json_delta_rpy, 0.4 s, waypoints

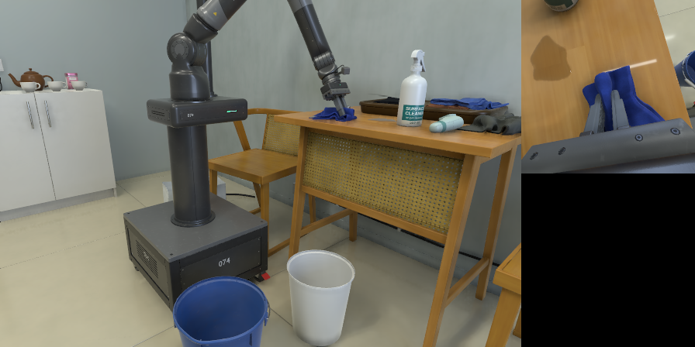R 468 418 772, 51 0 -86, 1 -100 1, 13. Camera 1233 -616 929, -74 60 -30, 63 77 0

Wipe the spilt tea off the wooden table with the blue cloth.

{"arm": {"position": {"x": 0.8, "y": -0.6, "z": -2.3}, "rotation": {"roll": -0.1, "pitch": 0.1, "yaw": 0.0}, "grip": 0.06}}
